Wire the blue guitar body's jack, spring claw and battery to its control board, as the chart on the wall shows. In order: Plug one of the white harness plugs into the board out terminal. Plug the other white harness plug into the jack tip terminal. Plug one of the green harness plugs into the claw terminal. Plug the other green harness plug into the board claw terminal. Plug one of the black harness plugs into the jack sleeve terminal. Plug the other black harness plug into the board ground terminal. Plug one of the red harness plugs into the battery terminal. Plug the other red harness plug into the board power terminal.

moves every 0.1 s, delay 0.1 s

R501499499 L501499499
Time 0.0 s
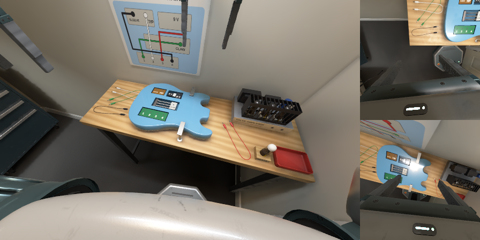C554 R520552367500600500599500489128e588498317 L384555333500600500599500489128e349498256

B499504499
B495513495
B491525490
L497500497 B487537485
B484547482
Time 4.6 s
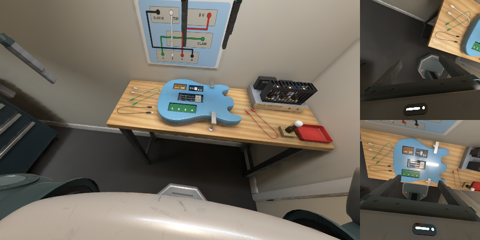C554 R520552367500600500599500489128e588498317 L376572329518598504591482537128e337527248

L512523505497487494500e494537513
L515522507497488494500e495539516
L518522509497488495500e497538521
L522521511497489495500e498537524
L525519513496490496500
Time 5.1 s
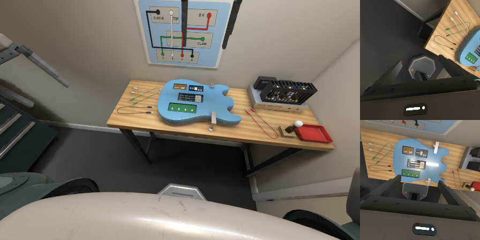C554 R520552367500600500599500489128e588498317 L381582332526597504581477554128e336541254

L528517515496491496500
L531515516496491497500
Re498501501 L533513517496491498500e507524536
L536511517496492499500e508520539
L538510518496492500500e512516543
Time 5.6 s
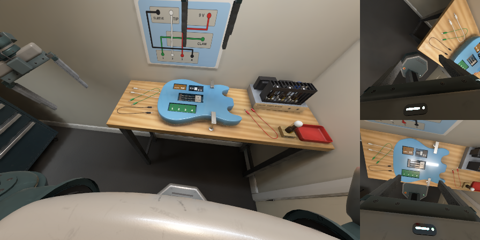C554 R520552367500600500599500488128e588498317 L393589339530595502572476566128e337552267

L541510517495493502500e514512546
L542509515495494503500e515507544
L542509513495494505500e518502546
L542508511495494506500e520498546
L541508510495494508500e522493547
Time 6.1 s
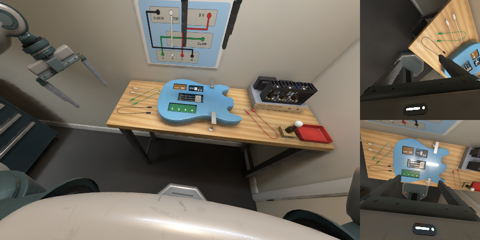C554 R520552366500600500599500489128e588498317 L409594346526596497565484574128e344555285

L539507508496494510500e524489546
Re498501501 L536506507497494512500e526484544
L532504505498494513500e527479541
L528503504499494514500e528476539
L524500504500494515500e527472535
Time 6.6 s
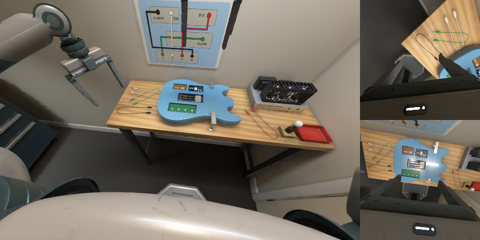C554 R520552366500600500599500489128e588497316 L424597350511599493560499580128e354548303

L519498504502493516500e529470533
L515497504503492516500e529467529
L510495504504492516500e529464525
L506493504505492516500e528463521
L503491504506492516500e527464518
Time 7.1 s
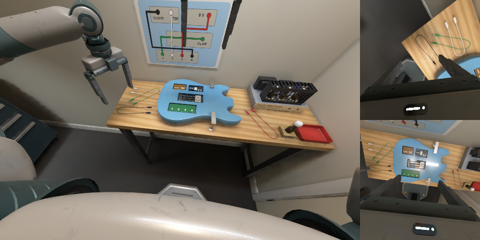C554 R520552366500600500599500489128e588497316 L431597352489599496550509586128e365534315

L499490504507492516500e527464515
L496489504508492516500e526464512
L494488504508492516500e524464509
L492488503508492515500e525467508
L490487503509492514500e523468505
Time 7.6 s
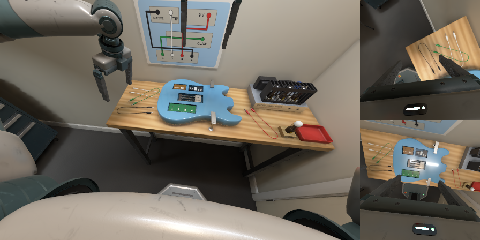C554 R520552366500600500599500489128e588497316 L429593354467594503537511592128e375519319

L489487502508492513500e522469503
L488487502508493512500e520472502
L488487502508493511500e519475501
L489487501507494510500e517478500
L490488501506494509500e515481500
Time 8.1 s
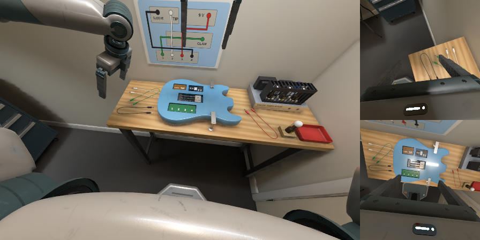C554 R520552366500600500599500489128e588497316 L424588356450586508525505597128e382507320

L491489500505495508500e513484500
L492491500505496506500e511487500
L493492500504497505500e509489500
L495494499503498504500e507492500
L497496499
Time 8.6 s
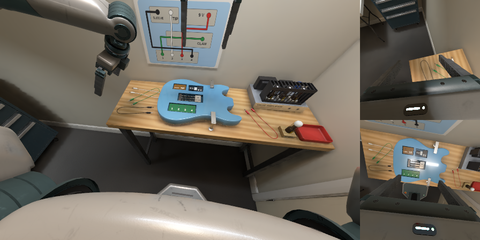C554 R520552366500600500599500489128e588497316 L420585356441580511519501598128e386501319

hold
hold
L501498499
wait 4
L501498498
L502498497
hold
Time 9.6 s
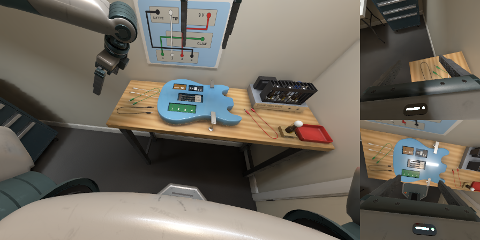C554 R520552366500600500599500489128e588497316 L420584356440579511518500598128e387500319

hold
hold
R520504495505500500500 L503507520500500500460
R539509492509500499500 L505516541500500500460
R555513488510500499500 L507524557500500501460
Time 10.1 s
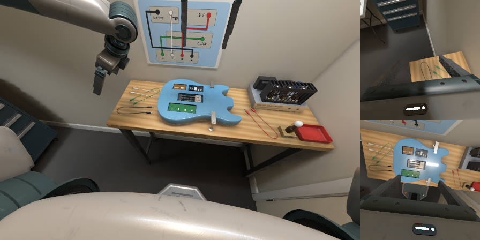C554 R523553366501600503599500488128e594497314 L421585359440579511518500598110e389502321

R560515487508500499500 L509527562501500501460e530522529
R560515485507500499500 L509530562501500500460e532524529
R558515485506500499500 L507532561501500500469
R558515484505500499500e553515471 L506535559
R558515484504500500500e551516469 L506539558
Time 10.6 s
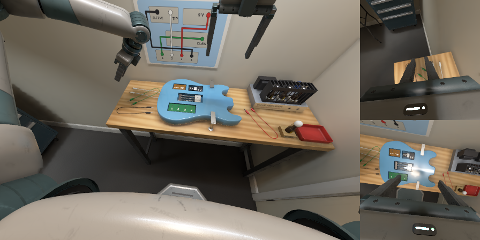C554 R546559361502599514599500488128e618502303 L423597384439579509517501599026e401512333

R559515484503500500500e549518467 L506544554e527548527
R558515485503500499500e546520467 L506548547e525552524
R552514486503500499500e539520470 L503547533
R543511488e531517474 L501541519
R529506491 L500530509
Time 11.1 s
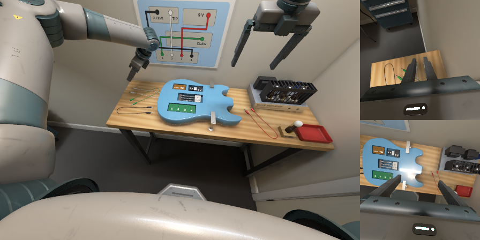C554 R570566356502598520599500489128e637509289 L425616404439579509517501599026e410530342

R516503494501500499500 L500519503
R507501497 L499510500501501500500
L499504500
R500499499500500500500
L500500499
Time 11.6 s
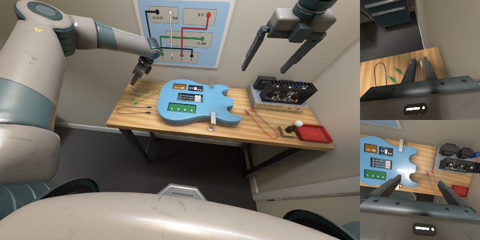C554 R576567354502598521599500489128e640511287 L425622405439579511518500598026e411533343

hold
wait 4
R499499498 L498499499
hold
R499498498
R499498498
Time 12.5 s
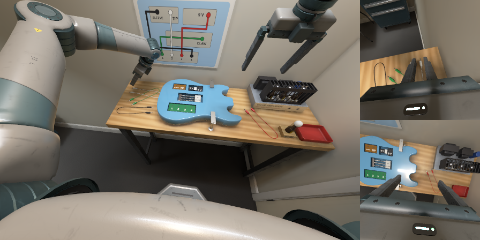C554 R576567354502598521599500489128e640510286 L425622405439579511518500598026e411533343

L499500499
hold
hold
L498509499e499514502
L498518499e497522502
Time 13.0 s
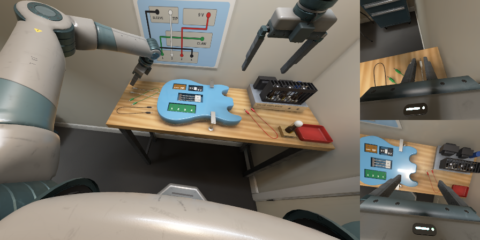C554 R576567354502598521599500489128e640510286 L425623406439579511518500598026e410534343

L497525499e498528503
L498525499e500523502
L499521499e503517502
L500516499
hold
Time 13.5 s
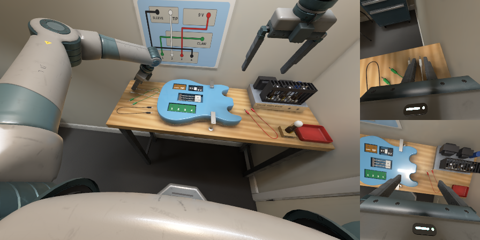C554 R576567354502598521599500489128e640510286 L424633405439579511518500598026e410542344

L500504499
hold
L500503499500500499474
hold
hold
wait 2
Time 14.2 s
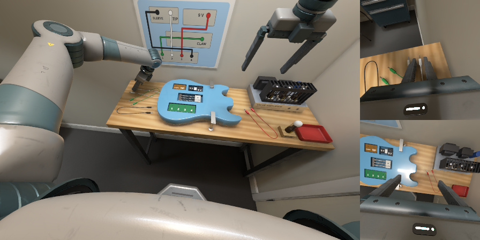C554 R576567354502598521599500489128e640511287 L424633406439578511518500598026e410543344

hold
hold
hold
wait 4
L499487498
L499471498500500499500
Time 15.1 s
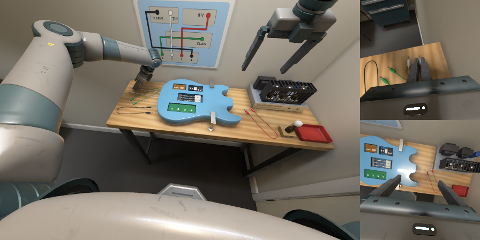C554 R576567354502598521599500489128e640511287 L424633406439578511518500598008e410543344

L499451496501500495500e485470492
L500439492501499491500
L499434486501499487500
L499433483501499485500
L497434481501499484500e461467474
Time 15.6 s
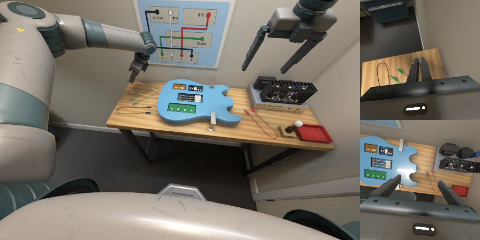C554 R576567354502598521599500489128e640510286 L424612403448584512517496598008e398528337

L497434479500498484500e464469473
L497434479500498485500e467470472
L497433479500499486500
L497433480500499487500
L496433481500499487500
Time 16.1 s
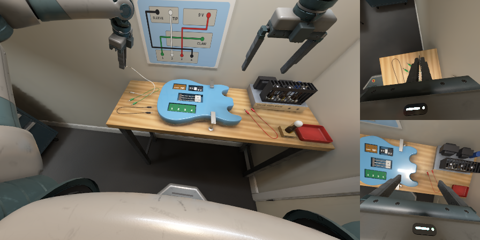C554 R576567354502598521599500489128e640511287 L423585395467594513514492599008e384516325

L496432483500499488500
L496432484499499489500e490478481
L497431485499499490500e495476483
L498431486500499490500e498476485
L498430487500499489500e500478487
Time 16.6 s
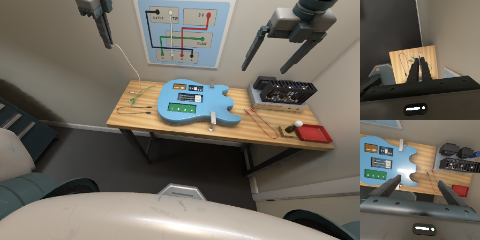C554 R576567354502598521599500489128e640510287 L422557389483598512511490599008e378507316

L498432486500498488500e501480488
L501440483499498484500e496486487
L505456481499498480500
L510491483499498479500
L515527486499498481500
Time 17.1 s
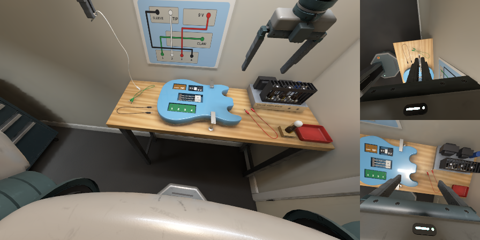C554 R576567354502598521599500489128e640511287 L422533383505599512507488599008e374503310

L522552490498498484500
L529560492498499486500e477536497
L537558493498499486500
L545553494499499487500
L552547494499499487500
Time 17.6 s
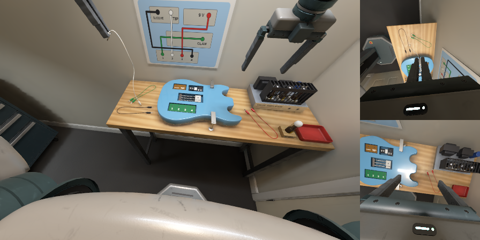C554 R576567354502598521599500489128e640511287 L433554380526596510502489599008e365517309

L557542495499499487500
L562536496499499487500e509518517
L565532496499499487500e513515519
L568527495499499488500e518512522
L569524495498499487500e520512523
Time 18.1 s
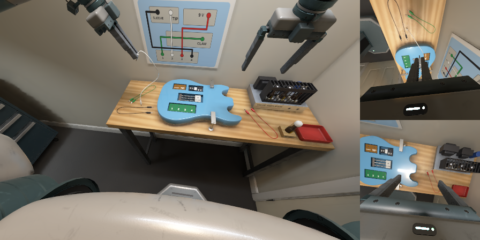C554 R576567354502598521599500489128e640510287 L458570379542590509498491600008e368524316

L570520494498499487500e522513524
L570519492498499487500
L570519490498499486500
L569520487498500485500
L565523481498500483500
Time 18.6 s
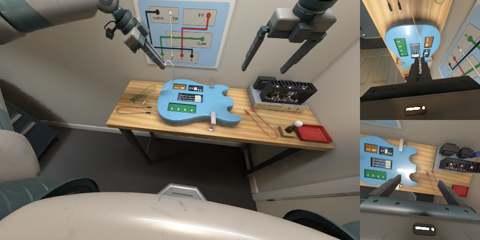C554 R576567354502598521599500489128e640510287 L486580376558581507495494600008e377530325

L556528474497499481500e506531511
L535535465497499481500
L512540459497499483500
L491544457498500488500
L479546459
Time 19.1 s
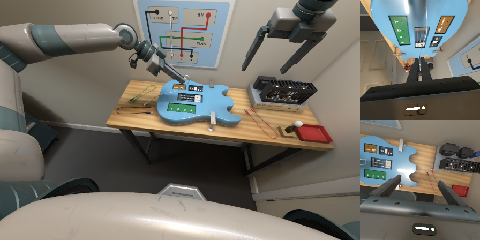C554 R576567354502598521599500489128e640511287 L503594364576565505493499600008e373544324

L479543468
L485537478
L492527488
L497518494
L499509497
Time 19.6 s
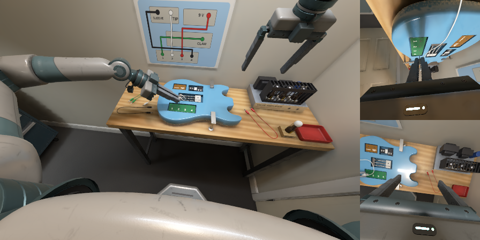C554 R576567354502598521599500489128e640511287 L497609354578562505494500600008e367552319

L500504498
hold
L500500499
hold
hold
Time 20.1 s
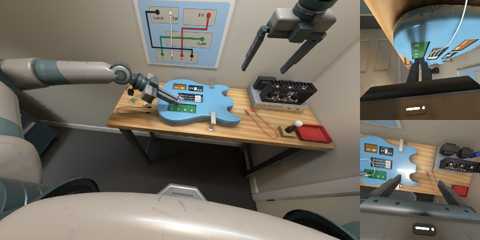C554 R576567354502598521599500489128e640511287 L496611354578562505494500600008e366553319

hold
hold
hold
hold
hold
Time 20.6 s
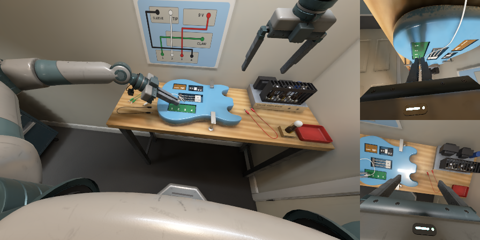C554 R576567354502598521599500489128e640511287 L496611354578562504494500600008e366553319

hold
hold
hold
hold
hold
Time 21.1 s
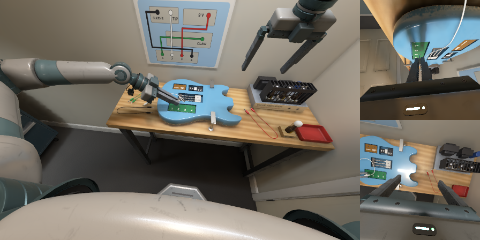C554 R576567354502598521599500489128e640511287 L496611354578562505494500600008e366553319

hold
hold
hold
hold
hold
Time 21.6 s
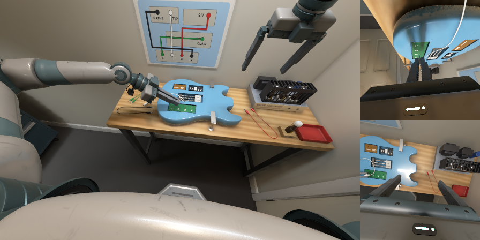C554 R576567354502598521599500489128e640511287 L496611354578562505494500600008e366553319

hold
hold
hold
hold
L501504499
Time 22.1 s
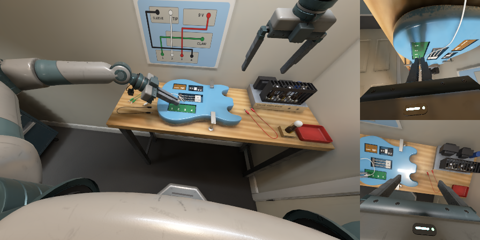C554 R576567354502598521599500489128e640511287 L496611354578562505494500600008e366553319

L502509499501499500500e505501504
L502513499
L501512499
L501511499
L500509499
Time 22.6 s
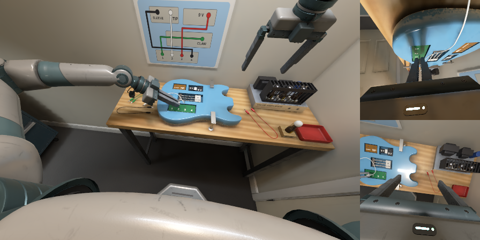C554 R576567354502598521599500489128e640510287 L497615354578562506493500600008e367554320

hold
hold
hold
hold
hold
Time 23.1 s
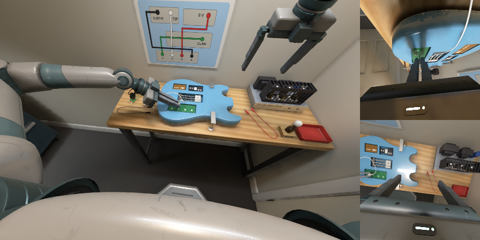C554 R576567354502598521599500489128e640511287 L497616354579561506493499600008e367555320

hold
hold
hold
hold
hold
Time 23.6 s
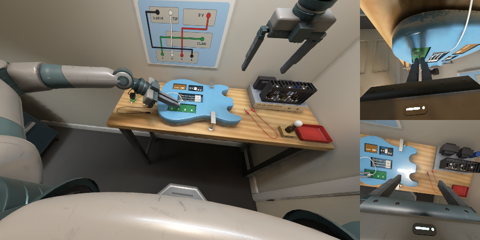C554 R576567354502598521599500489128e640511287 L497616354579561506493499600008e367555320

L500500500500500500500
L499495501500500498500
L499491503500501496500
L499487505500501495500
L499490503
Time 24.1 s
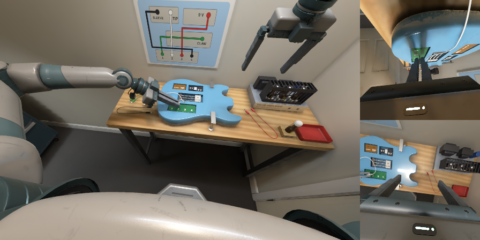C554 R576567354502598521599500489128e640510287 L497614355580559505494500600008e366556318

L499493502
hold
hold
hold
L500504499500499501500
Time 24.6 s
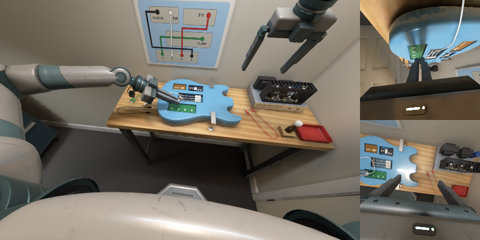C554 R576567354502598521599500489128e640510287 L497612356582557505494500600008e365557318

L500509500500499502500
L500512500
L500511500
L500508499
L500503499501500501500
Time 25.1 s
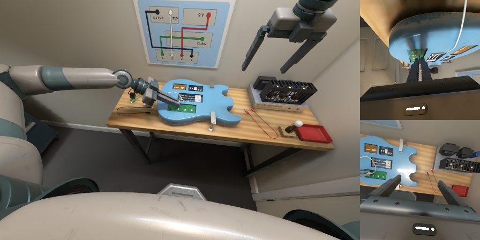C554 R576567354502598521599500489128e640510287 L497616356581558505493500600008e366558318

hold
hold
hold
hold
L500505500
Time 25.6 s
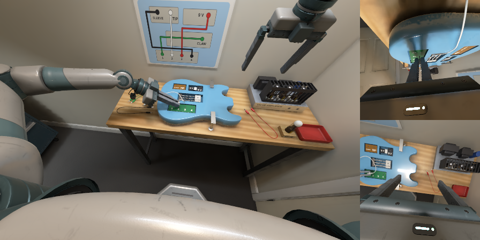C554 R576567354502598521599500489128e640511287 L497617356580559505494500600008e366558319

L500510500
L500514500
L500515500
L499514500
hold
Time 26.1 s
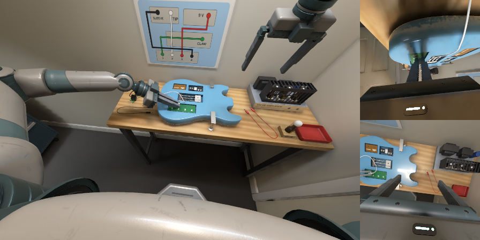C554 R576567354502598521599500489128e640511288 L497619357581558506494499600008e367560319

hold
hold
hold
L499505500
L499498500e502491503
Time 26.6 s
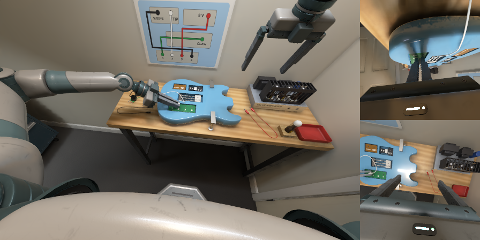C554 R576567355502598521599500489128e640511288 L497619357582557506493499600008e366560319

L499497500e504491504
Le503494503
L500496500
hold
hold
